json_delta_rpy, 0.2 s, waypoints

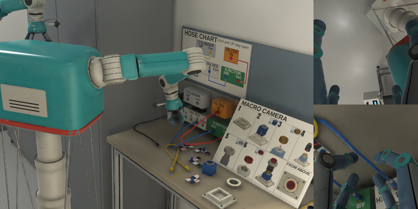R 434 -431 89, 7 -23 -97, 89 -43 17, 34, tips 0 -24 123, 24 0 123, 0 24 123, -23 0 123. L 239 179 427, 0 0 -100, 0 -100 0, 126, tips 0 73 123, 73 0 123, 0 -73 123, -73 0 123. Camera -1181 -843 835, 88 28 -37, 32 -95 3

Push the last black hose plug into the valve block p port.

{"right": {"position": {"x": -25.5, "y": 19.5, "z": -3.4}, "rotation": {"roll": 0.7, "pitch": 0.2, "yaw": -16.0}, "thumb": {"thumb_x": 0.0, "thumb_y": -0.1, "thumb_z": 0.0}, "index": {"index_x": 0.3, "index_y": 0.0, "index_z": -0.1}, "middle": {"middle_x": 0.0, "middle_y": 0.1, "middle_z": 0.0}, "ring": {"ring_x": 0.0, "ring_y": 0.0, "ring_z": -0.5}}, "left": {"position": {"x": -0.2, "y": -0.1, "z": 0.6}}}
